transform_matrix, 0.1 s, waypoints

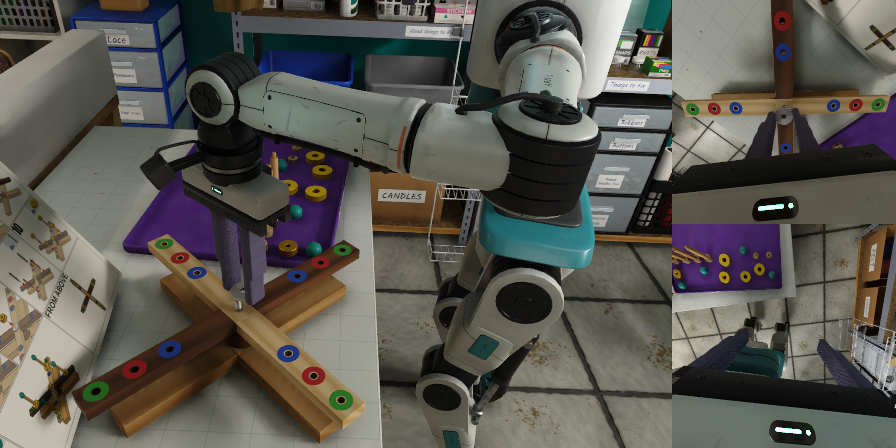R 277 -128 347, 0 0 -100, 0 -100 0, 128. L 353 530 110, 0 0 -100, 93 -37 0, 31. Base. Camera 102 991 568, 22 -79 -57, -95 -29 3
right matrix: 1.000 -0.001 0.000 0.277 -0.001 -1.000 0.002 -0.128 0.000 -0.002 -1.000 0.347; gripper: 0.128
left matrix: 0.374 0.927 -0.003 0.353 0.927 -0.374 0.003 0.530 0.001 -0.004 -1.000 0.110; gripper: 0.031
base: 0.000 0.000 0.000

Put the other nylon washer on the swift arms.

left matrix: 0.380 0.925 0.000 0.357 0.925 -0.380 0.002 0.535 0.002 -0.001 -1.000 0.106; gripper: 0.000
